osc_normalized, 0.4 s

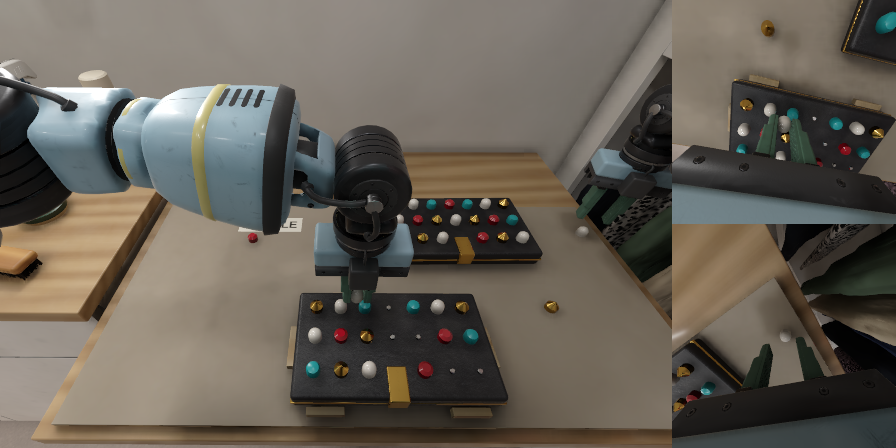R 608 -498 66, 0 1 -100, -34 -94 -1, 34. L 419 -30 92, 0 1 -100, -1 -100 -1, 18. Base. Head 0 46. Camera 185 0 475, 70 0 -72, 0 -100 0

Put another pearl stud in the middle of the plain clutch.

[0.000, 0.000, 0.000, 0.000, 0.000, 0.000, 0.38, -0.241, -0.280, -0.023, 0.000, 0.000, 0.000, 1.00, 0.000, 0.000, 0.000, 0.000, 0.000]
